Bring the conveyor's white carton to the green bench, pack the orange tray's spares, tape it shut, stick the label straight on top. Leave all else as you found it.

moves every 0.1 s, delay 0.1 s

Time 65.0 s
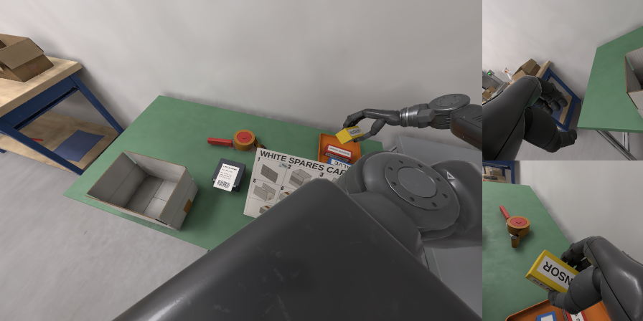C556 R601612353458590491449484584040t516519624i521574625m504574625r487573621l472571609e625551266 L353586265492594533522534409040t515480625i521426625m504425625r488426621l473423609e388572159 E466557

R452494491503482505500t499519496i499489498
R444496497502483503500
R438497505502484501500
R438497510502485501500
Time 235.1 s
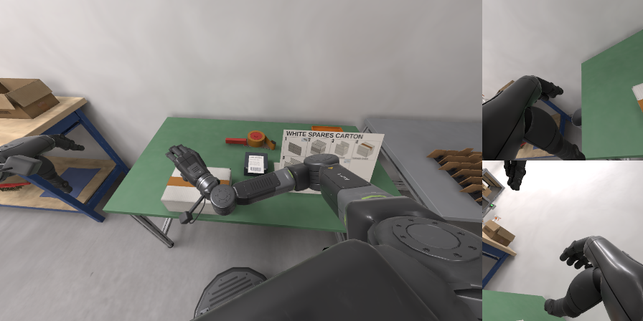C547 R448604341439553559462415537068t515505624i521588626m504588625r487588621l473590609e563595325 L395578318494595530519530407096t515513623i521398625m504394625r487393622l472396602e365554213 E479548

hold
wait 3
Li500496499
Lt514492502i500495498m500497500
Lt544466499i502478490m500486497r499494498l499499499
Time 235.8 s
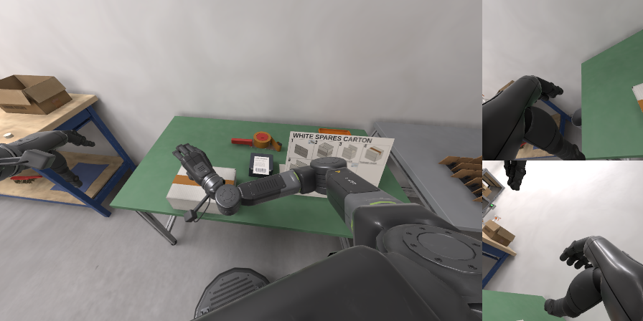C547 R450604342441553561463415538068t515505624i521588626m504588625r487588621l473590609e565595323 L398578321494595530516530406096t515513623i521397625m504394625r487393622l472396602e364554216 E480548

Lt559436483i504472483m500474492r498483493l496496498
Lt542414462i505469476m501465484r496470483l492489492
Lt498414453m501468481l490481483
Lm501482487r498486489l492487488
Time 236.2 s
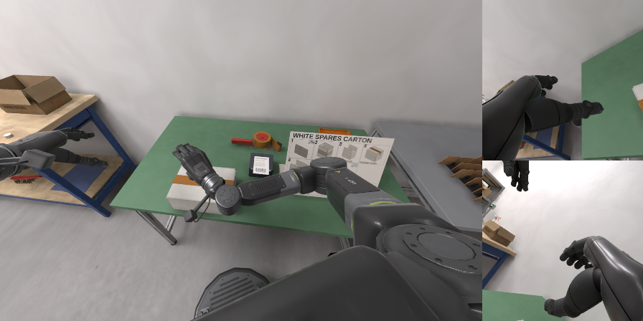C547 R450604342441553561463415538068t515505624i521588626m504588625r487588621l473590609e565595323 L398578321494595530517530406069t578453608i525370611m504367618r485375614l468392600e364554216 E480548

Lt480476487m500492492r499493494l496494493
Lt494498500i497505505m500504503r499497497l499500499
Lt497511509i492532521m499535519r500519512l500505504
Lt491526513i490565525m499586511r503566516l504536515
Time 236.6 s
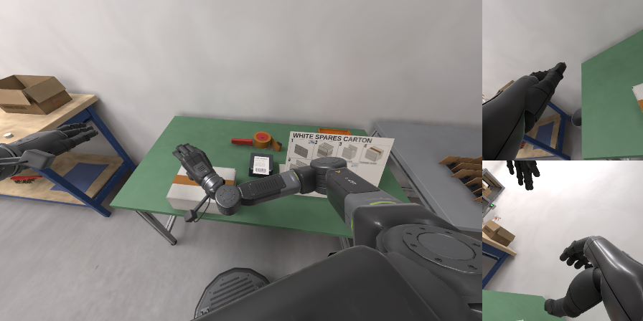C547 R450604342441553561463415538068t515505624i521588626m504588625r487588621l473590609e565595323 L398578321494595530517530406028t559398576i526362604m505349605r483359602l461381591e364554216 E480548

Lt479538509i494578515m501595474r506594484l512570498
Lt468544497i499559501m503566454r506574450l515571467
Lt475533494i502530496r503533450l507540456
Lt485517494i501511497l505509470
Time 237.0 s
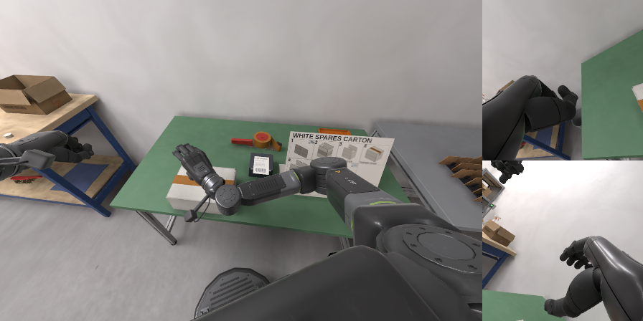C547 R450604342441553561463415538068t515505624i521588626m504588625r487588621l473590609e565595323 L398578321494595530517530406000t538436587i516442627m505452592r489455592l472452591e364554216 E480548

Lt494506498m500501493l503500492
R503500500t500502500i500498500m500498500r500497500l500498500 Lt498502499i500502500l501500496
R512504501500503500500t500508500i500493500m500492500r500492500l500493500 Lt498502499
R524510503500506500500t500512500i500489500m500488500r500488500l500488500 Li500501500
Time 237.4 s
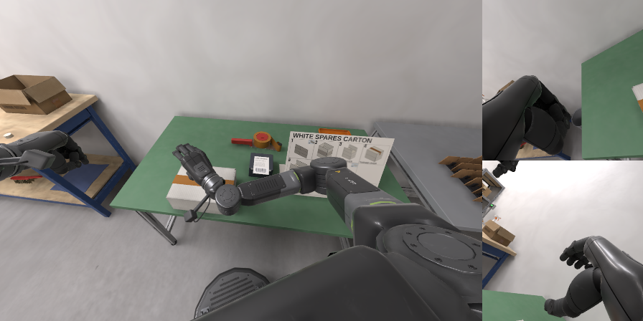C547 R450604342441553561463415538067t515506624i521588626m504588625r488588621l473590609e565595323 L398578321494595530517530406000t523454582i517452625m506456575r490460566l478462562e364554216 E480548

R538517506499509500500t499512500i500489500m500488500r500488500l500488500 Lt499501498
R548521508499511500500t499510500i500488500m500488500r500488500l500488500 Lt499500499
R553524508499513499500t500509500i500495500m500495500r500495500l500495500
R554525508499514499500t500502500i500494500m500495500r500495500l500496500e532503484
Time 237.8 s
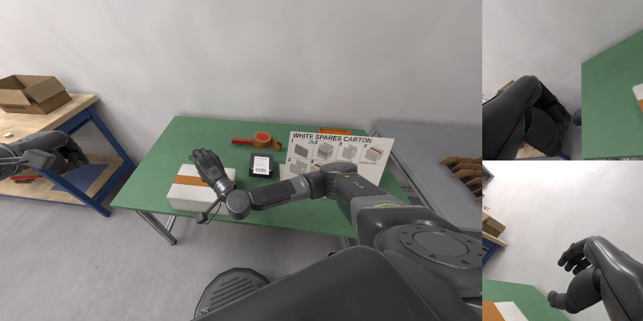C547 R463610345448553566467415542040t515519624i521574626m504573625r488573621l473575609e574598319 L398578321494595530516530406000t521456580i517453624m506456574r490460566l478461559e364554216 E480548

R554525509499514500500t500503500r500498500e530500485
R553524510499513500500m500499500
R552525510499513499500t501511498i500494499m500497500
R553524510499513499500t500502500i500499500m500499500
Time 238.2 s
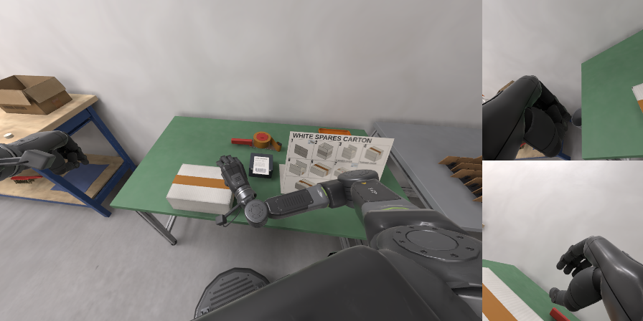C547 R487621349462555575476416549030t515524625i521568626m504569625r488569621l473571609e589598311 L397578321494595530516530406000t521456580i517453624m506456574r490460566l478461559e364554216 E480548

R553524509499514500500i500501500
R553524509499514500500m500501500
R552525509499513499500e518495488
R552525510499513499500e517493490
